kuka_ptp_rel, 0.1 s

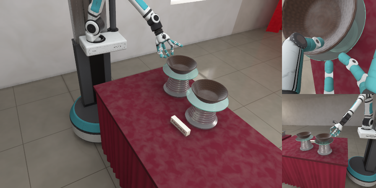R joints -48 11 121 121 -22 80, 502 379 240, 61 21 -76, -72 -25 -65, 39, tips 0 -28 147, 112 -36 129, 16 22 147, -16 22 147, -113 -37 129. Torso joints 625. Base. Camera 1575 -421 945, -68 38 -63, 45 89 5

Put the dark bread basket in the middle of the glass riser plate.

PTP_REL {A1 -0.30, A2 -3.19, A3 1.61, A4 2.91, A5 -0.96, A6 -3.14}
GRIP(41.2)
